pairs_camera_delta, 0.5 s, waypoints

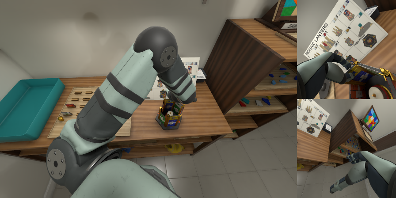R 402 93 257, 1 60 80, 55 -67 50, 81, tips 13 -10 103, 18 89 104, 3 90 105, -11 90 102. L 136 -1 675, 1 56 83, 9 83 -56, 16, tips 12 -24 104, 18 -52 105, 8 -53 105, -8 -35 49. Base. Head 33 53. Camera 683, 0 -60 -80

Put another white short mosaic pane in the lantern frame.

R: position x=+0 y=+0 z=-1 rotation rx=-0.1 ry=+0.1 rz=-0.1 | L: position x=-68 y=-48 z=-32 rotation rx=-0.4 ry=+0.3 rz=+0.4 grip=+3 thumb thumb_x=+1 thumb_y=+0 thumb_z=+0 index index_x=+1 index_y=-3 index_z=+0 middle middle_x=-3 middle_y=-2 middle_z=+0 ring ring_x=+0 ring_y=+1 ring_z=+6 | base forward=+0 left=+0 turn_left=+0.0
